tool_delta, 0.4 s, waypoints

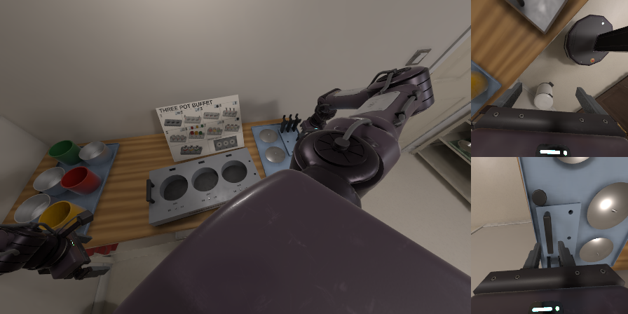R 388 654 600, -4 98 20, -99 0 -17, 34. L -417 546 28, 0 100 0, 76 0 -64, 110. Base. Head -49 55. Camera 760, 0 82 57, 100 0 0

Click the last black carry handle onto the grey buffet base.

R511500543501500501500 L500500500 B500500500
